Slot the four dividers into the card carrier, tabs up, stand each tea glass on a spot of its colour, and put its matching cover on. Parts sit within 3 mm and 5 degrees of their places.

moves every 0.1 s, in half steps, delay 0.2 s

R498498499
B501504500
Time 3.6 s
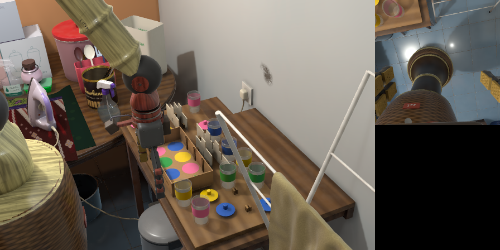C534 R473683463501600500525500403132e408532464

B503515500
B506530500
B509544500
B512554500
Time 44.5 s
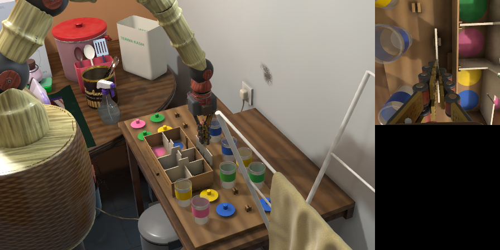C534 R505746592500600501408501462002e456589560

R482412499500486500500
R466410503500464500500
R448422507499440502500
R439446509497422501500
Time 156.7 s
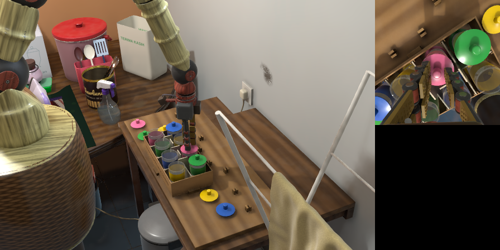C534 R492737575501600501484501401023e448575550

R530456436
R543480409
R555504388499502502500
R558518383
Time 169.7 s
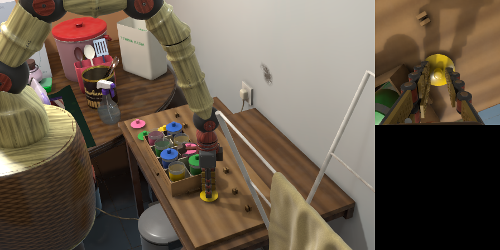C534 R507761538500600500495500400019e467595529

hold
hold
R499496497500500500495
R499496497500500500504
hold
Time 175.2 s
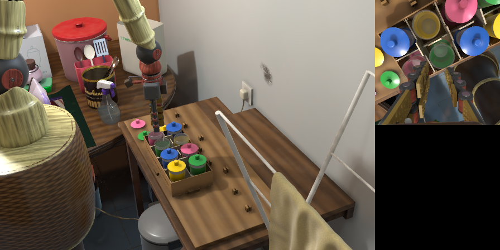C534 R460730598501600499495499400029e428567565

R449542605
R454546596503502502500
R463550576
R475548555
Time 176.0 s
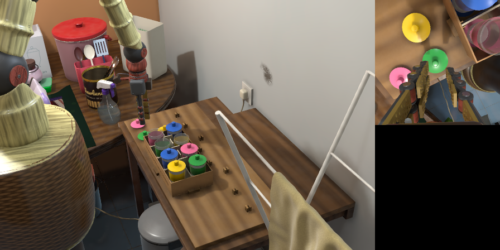C534 R446746628500600500494499400029e421585586

hold
hold
R498496499
hold
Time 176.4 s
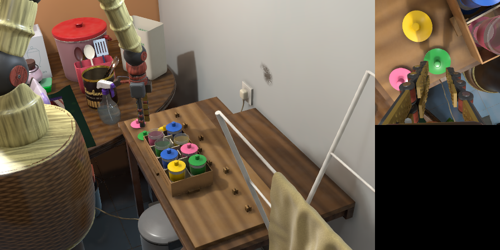C534 R446748629500600500494500400029e422586587

hold
hold
R499494497
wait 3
R497512498
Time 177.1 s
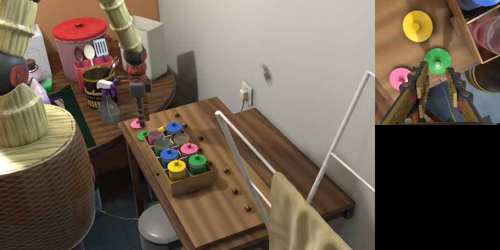C534 R446748629500600500494500400029e422585586

R498530499
R498548496
R499552497
R499542497
R499526497
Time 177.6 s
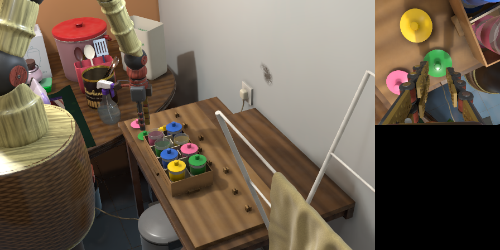C534 R446755629499600500494500400029e423593589

R499510497
hold
hold
R498496499501500498480
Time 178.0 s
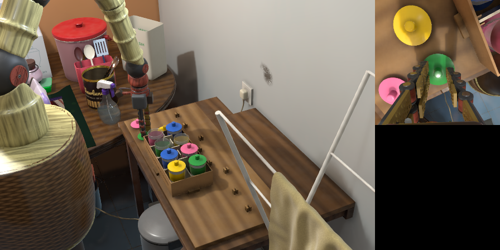C534 R446761629500600500494500400029e424596590

hold
R498496499500500500500
R499496497
hold
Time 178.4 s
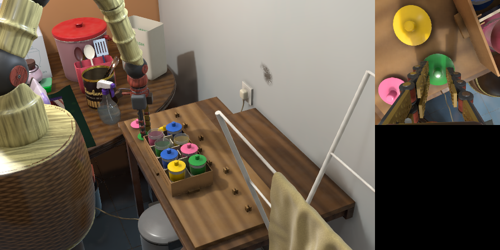C534 R446761629500600501494501400027e424596590

hold
hold
hold
R498496496500500500495
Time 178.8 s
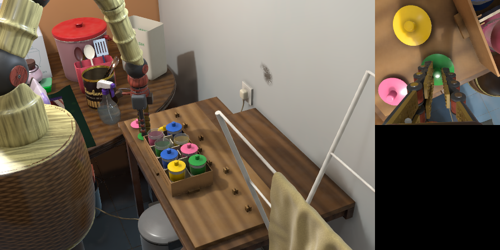C534 R446761629500600500494500400013e424596590

hold
hold
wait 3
R498480499
R499460497
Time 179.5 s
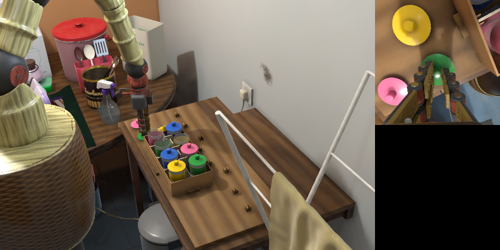C534 R446761628500600500494500400013e424596590

R503430490
R508410477
R520396456
R532396433
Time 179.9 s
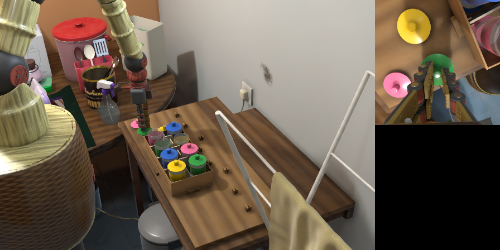C534 R447749627500600501494501400013e422586586

R543414409
R550434393
R552460385497502501500
R553478387
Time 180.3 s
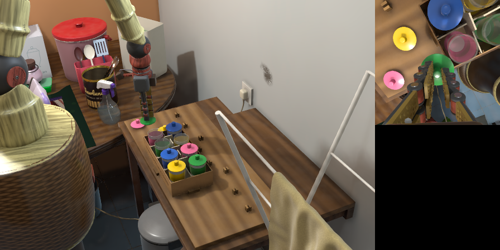C534 R457731607500600502494502400013e425570571

R543496400
R535506419498502499500
R523512444
R514514464
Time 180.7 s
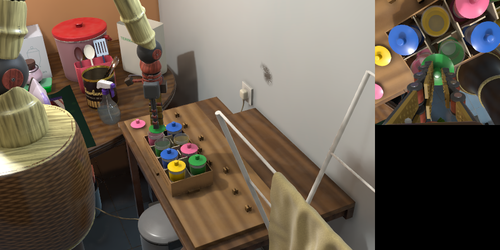C534 R465730591499600501493501400013e431566560

R505510482
hold
hold
hold
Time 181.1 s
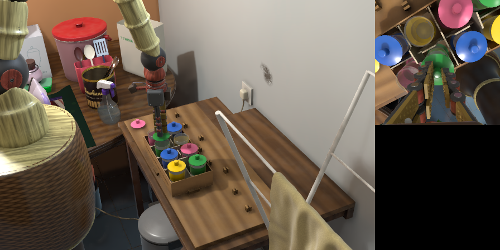C534 R467732586500600500492500400013e434568558

hold
hold
R500498496
hold
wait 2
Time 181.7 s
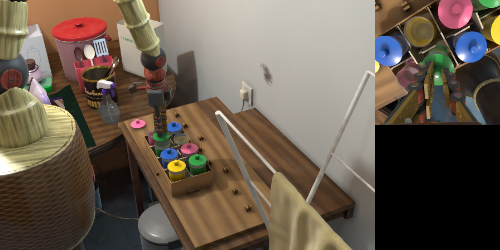C534 R467733586500600500492500400013e434568558

R497508498
R497520498
R498528496
R499526497
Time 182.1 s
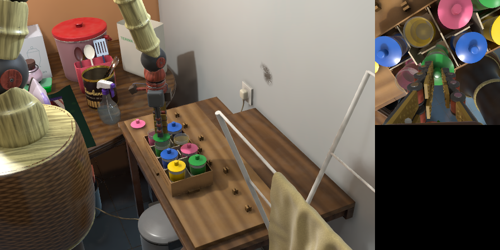C534 R467735586500600500492500400013e435570559

R499518497
R499510497501500498510
hold
hold
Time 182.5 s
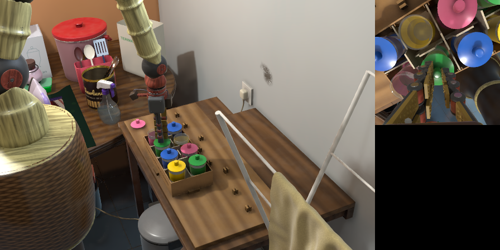C534 R467739586500600500492500400013e437573561

R498498499500500500500
hold
hold
hold
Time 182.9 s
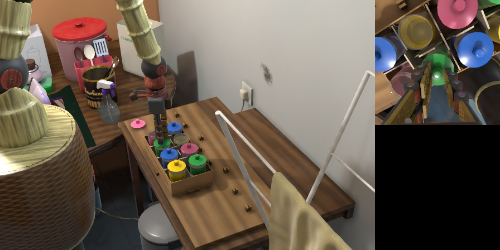C534 R467740586500600500492500400023e437573561

hold
R498480496
R498460499500500500506
R499442513
R497440533
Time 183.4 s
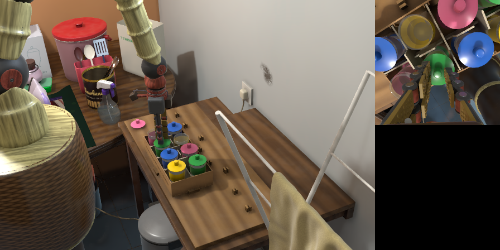C534 R467738586500600500492500400023e435571560

R499460571
R498488605
R497516625
R497534630500502500500
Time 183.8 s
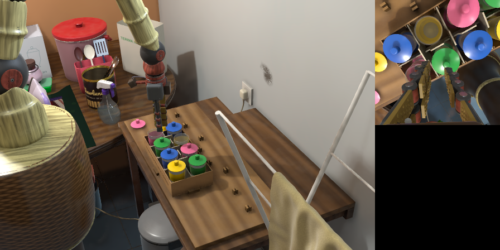C534 R467729599500600500492500400029e431568564

R497546625
R497552614
R496552592504502500500
R496550571
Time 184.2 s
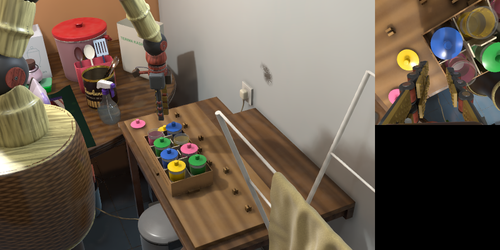C534 R466738625500600499491499400029e430581580

R497542542
R499530522
R500514504
hold
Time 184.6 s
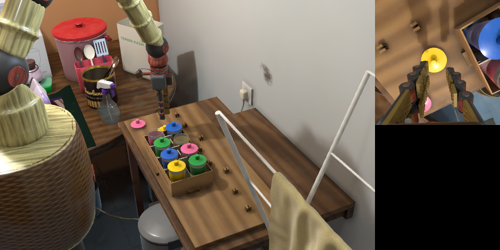C534 R466747636500600500490500400029e431591587

R499496497
hold
hold
hold
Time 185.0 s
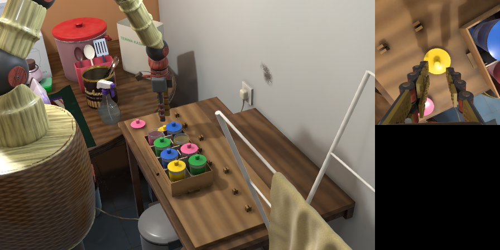C534 R466748637500600501490501400029e431592587

R499512497
R499528497
R499548495
R499552497
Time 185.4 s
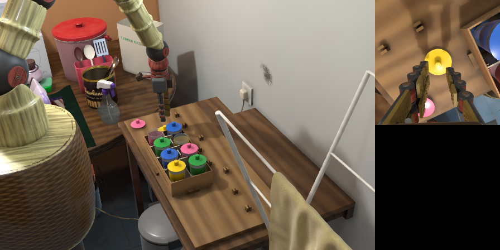C534 R466751637500600501490501400029e432594588

R498544496
R498526499
R498508499
R498500496
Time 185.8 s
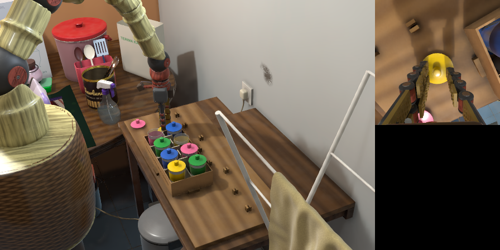C534 R466760637500600501490501400029e433602590

hold
R499496497500500500480
hold
hold
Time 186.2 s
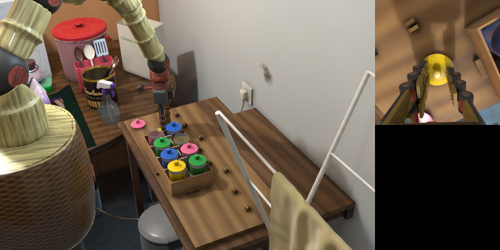C534 R466761637500600501490501400029e433602590

hold
hold
hold
hold
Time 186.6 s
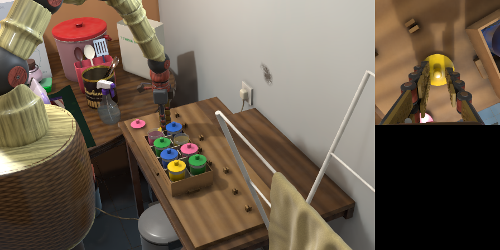C534 R466761637500600501490501400015e433602590

hold
hold
R499498497500500500495
hold
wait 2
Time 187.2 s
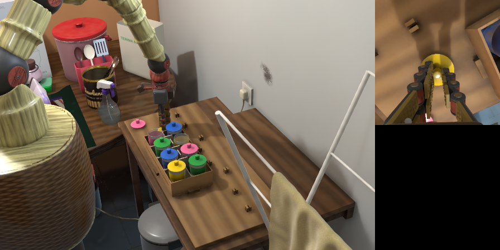C534 R466761637500600500490500400013e433602590

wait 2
R498482499
R499464497
R500438496
R501420489
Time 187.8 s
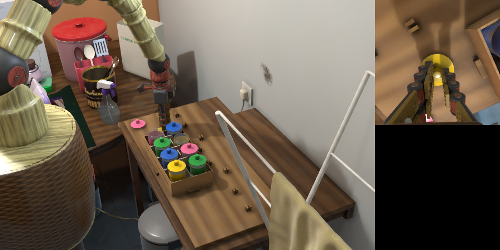C534 R466759637500600501490501400013e433600590

R507400476
R515394458
R526400434
R534418413499498502500
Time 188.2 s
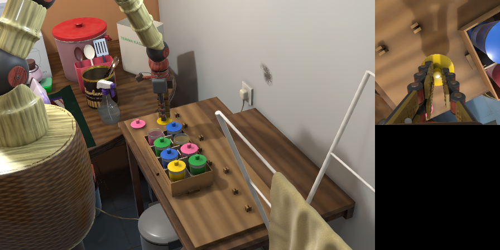C534 R468740632500600501490501400013e431585583

R541440397
R542460390497498501500
R542482390
R540498398
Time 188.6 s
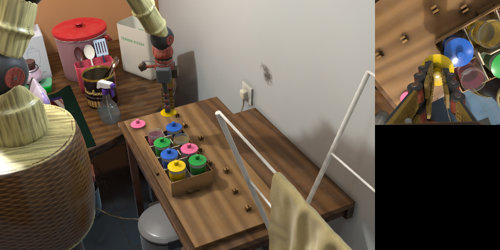C534 R476727613500600502492502400013e434572569

R534512413498498499500
R524520431
R513524457
R506520478
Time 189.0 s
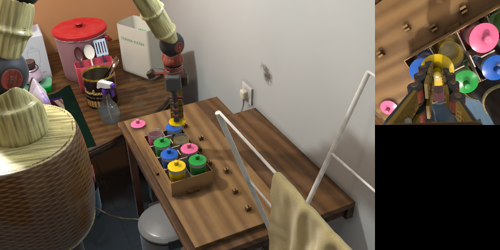C534 R483729596500600501493501400013e439571560

R501510489
R500502496
R499496497
hold
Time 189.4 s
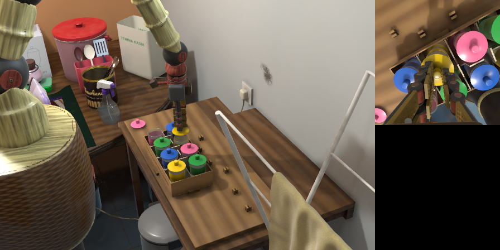C534 R484733593500600500493500400013e441573560

hold
R499508497
R499520497
R498528496
R498526496
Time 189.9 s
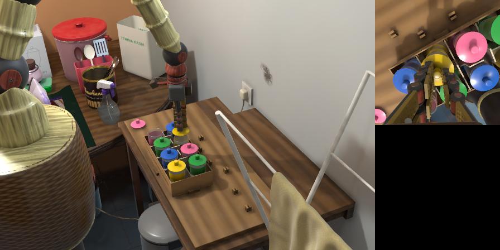C534 R484734593500600500493500400013e442575560

R498520496
R499510497501500498510
R498502499
R497500498
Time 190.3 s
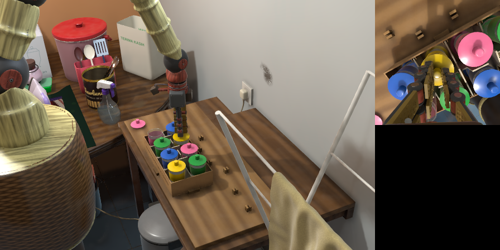C534 R484739593500600500493500400013e444578562

hold
hold
hold
hold
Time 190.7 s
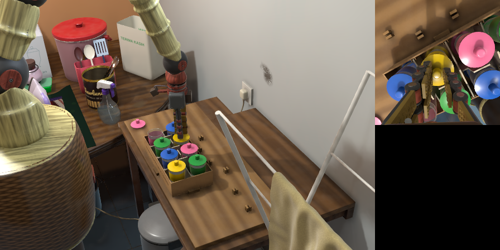C534 R484740593501600501493501400023e444578562

hold
R499480497
R498462499500500500506
R491446508
R476444521
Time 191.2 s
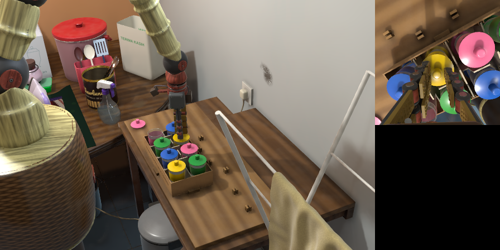C534 R484737593501600501493501400023e443576561

R456454549
R438472575
R424494592499502502500
R418508598
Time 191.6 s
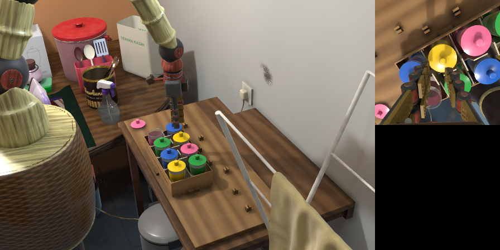C534 R476728602501600501493501400029e435570564

R418518598
R417524597
R418530596
R419534594502502501500
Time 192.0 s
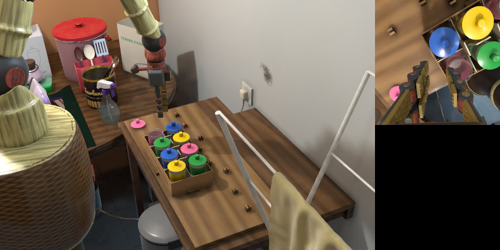C534 R460732623500600499492500400029e426574577

R422538592
R428542586
R440542572
R453540554
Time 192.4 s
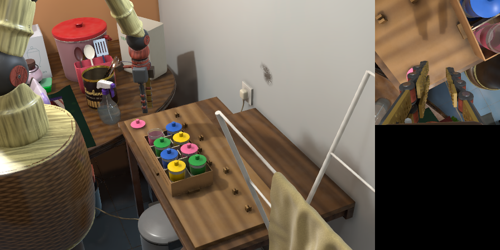C534 R446738640500600499491499400029e417583590

R470532531
R484524516
R494510506
hold
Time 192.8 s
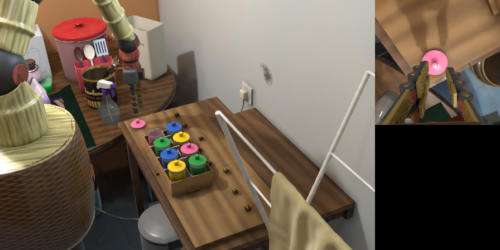C534 R438747650500600499491499400029e414591596

R499496497
hold
hold
R498512499
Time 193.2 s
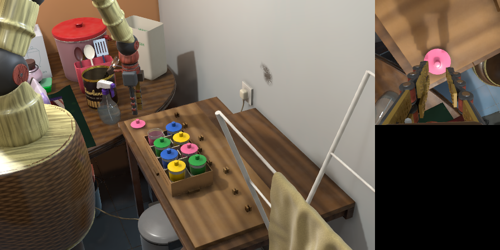C534 R437748650500600500491500400029e414591596

R498530499
R498546496
R499550497
R498542496
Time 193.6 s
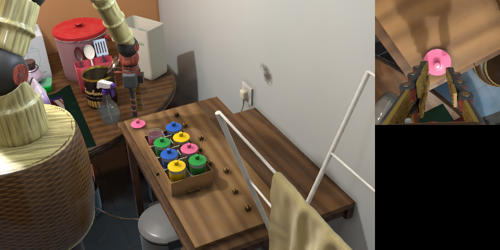C534 R437753651500600500491500400029e414596598

R499528497
R499510497503500499500
hold
hold
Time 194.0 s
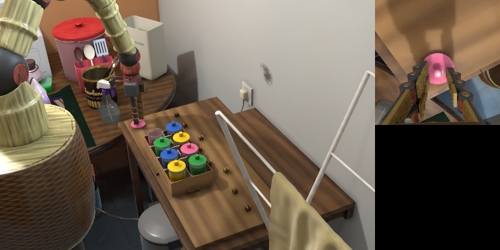C534 R437760651500600500491500400029e415602600

R499496497500500500480
R498498499
R498498499
hold
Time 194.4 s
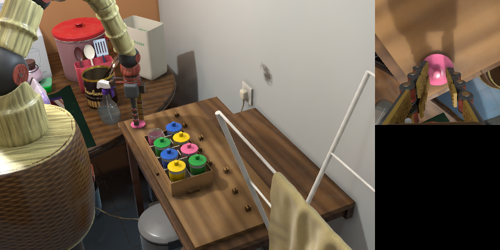C534 R437761650500600500491500400029e415602600

hold
hold
hold
hold
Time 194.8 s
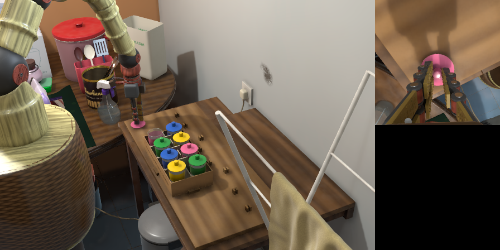C534 R437761651500600500491500400014e415602600

R499496497500500500495
hold
hold
hold
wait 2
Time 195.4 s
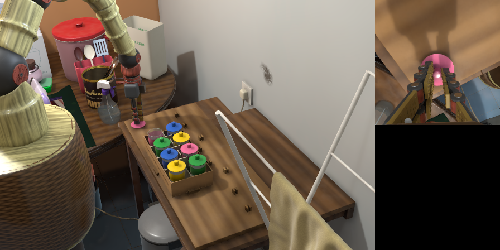C534 R437761650500600500491500400013e415602600

hold
R499480497
R500460496
R506434481
R514422460
R530416432
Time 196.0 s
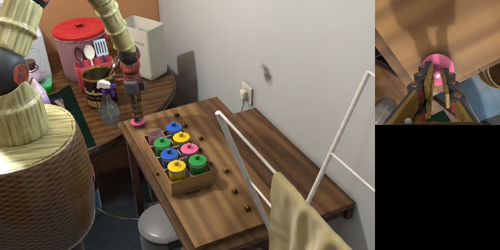C534 R438754649500600501491501400013e415596597

R541422408
R548432392
R551444386
R552456385
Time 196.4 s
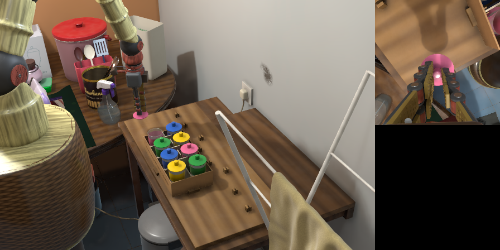C534 R447738630500600502491502400013e419579585

R549464390
R542476402
R536486421
R524498442
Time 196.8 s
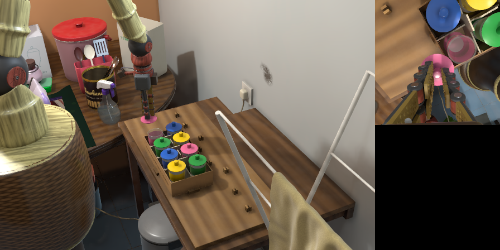C534 R457732609500600501491501400013e425570572

R514504464
R505504482
hold
hold
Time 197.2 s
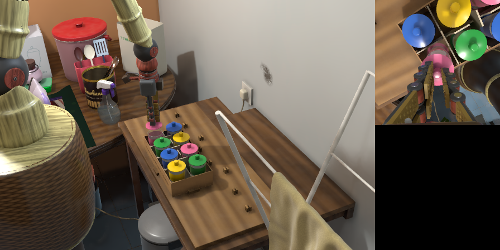C534 R460733603500600500491500400013e428570568

hold
R500508496
R500520496
R500528496
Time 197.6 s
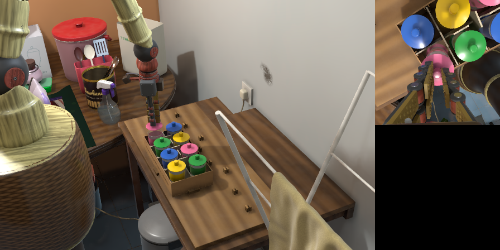C534 R460734603500600500491500400013e428570568

R498526499
R497520498
R498512496500500500510
hold
